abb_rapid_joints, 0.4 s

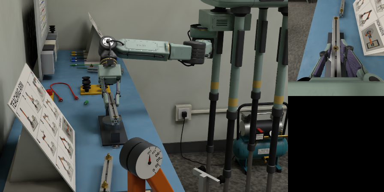R joints -73 98 87 73 133 94 -87, 723 548 960, 0 76 -65, 100 1 1, 25. Torso joints 615. Base. Camera 827 1962 1452, -15 -94 -32, -99 15 1
MoveAbsJ [-72.9,97.6,86.9,73.0,133.1,93.9,-87.0], vmax, fine, tool0;
g_MoveTo 24.7;
Set_torso [615.3];
Set_base [0.0,0.0,0.0];

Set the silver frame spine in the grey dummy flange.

MoveAbsJ [-73.2,96.6,87.7,73.8,133.9,93.4,-88.0], vmax, fine, tool0;
g_MoveTo 13.4;
Set_base [0.0,0.1,0.0];
